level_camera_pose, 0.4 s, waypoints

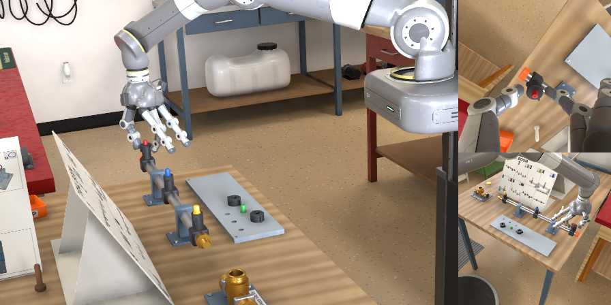R -269 617 1959, 0 100 0, 79 0 -61, 40, tips 0 -33 176, 30 122 159, 0 31 178, -30 123 158. Base. Camera 735, -2 32 95, 100 7 0
R433654740500600500579500439040t500500500i500500500m500500500r500500500 B500500500

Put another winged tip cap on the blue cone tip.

R435645737500600500582500442041i500503497r500502499
